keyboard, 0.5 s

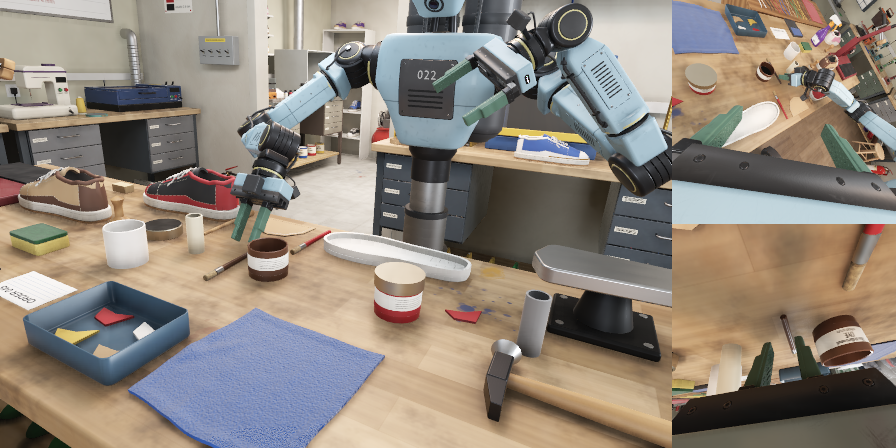R -166 319 815, -26 80 -54, 90 -1 -44, 30. L 212 50 819, -81 59 0, -28 -39 87, 110. Camera 359, 1 33 94, 100 -3 0

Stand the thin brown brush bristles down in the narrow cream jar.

R> d1 f8 s6
